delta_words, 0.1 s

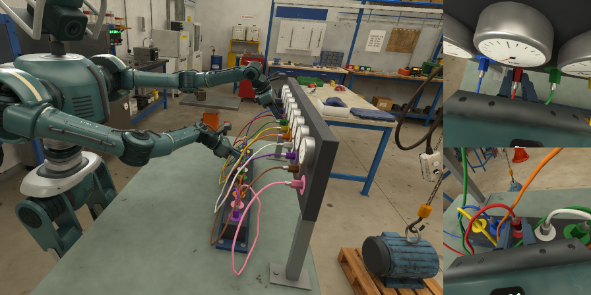R 116 462 914, 85 50 14, 16 1 -99, 19. L 253 305 1007, 59 80 7, -15 19 -97, 19. Base. Camera 562, 3 42 91, 100 -7 0

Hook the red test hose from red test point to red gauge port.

R right 1 down 17 tipleft 1 close 19 L right 13 down 1 near 2 tipright 1 close 19 B500500500
